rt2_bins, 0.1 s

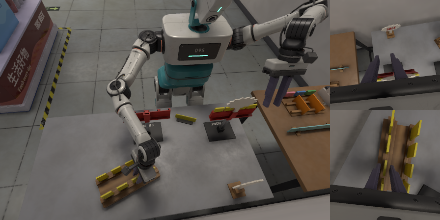R 627 -346 866, 10 -24 -97, -93 -37 -1, 28. L 489 199 1175, 42 0 -91, 0 -100 0, 35. Base. Camera 807 -293 1676, -54 13 -83, 14 99 6

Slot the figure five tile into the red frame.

0 128 128 128 128 128 128 199 128 128 128 128 128 128 186 128 128 128
